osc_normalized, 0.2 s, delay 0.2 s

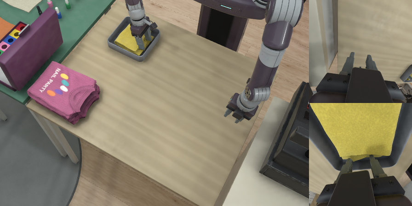R 234 -247 43, 5 24 -97, -100 -1 -6, 54. L 442 272 141, -1 -18 -98, 1 -98 18, 38. Base. Camera 1090 299 1300, -42 -24 -88, -50 87 0

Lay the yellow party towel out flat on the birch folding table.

[0.053, 0.002, -0.010, -0.056, 0.039, 0.046, 0.29, 0.000, 0.000, 0.000, 0.000, 0.000, 0.000, 0.20, 0.000, 0.000, 0.000]
